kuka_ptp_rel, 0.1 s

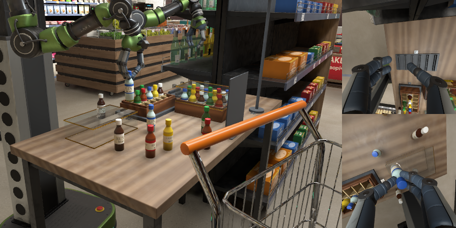R joints -18 4 114 21 -96 140, 464 -74 1054, -7 -17 -98, -43 -89 18, 5, tips 0 -11 144, 12 10 146, -12 10 146. L joints 48 30 84 29 -101 121, 483 618 1101, -15 5 -99, 93 -34 -16, 32, tips 0 26 145, 12 -24 147, -12 -24 147. Torso joints 788. Base. Camera 1004 -1033 1283, -35 88 -32, 93 37 3

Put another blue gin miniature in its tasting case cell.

R: PTP_REL {A1 -3.36, A2 1.37, A3 -1.80, A4 -1.42, A5 1.33, A6 2.71}
R: GRIP(0.0)
L: GRIP(32.6)
